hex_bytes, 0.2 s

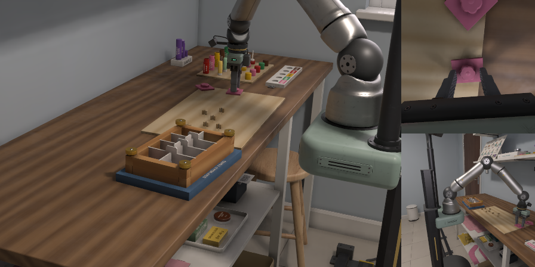R 141 608 2061, 0 100 0, 24 0 97, 42. Base. Camera 639, 1 36 93, 100 -4 0

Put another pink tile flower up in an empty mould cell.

8028028188008008009E6800800800
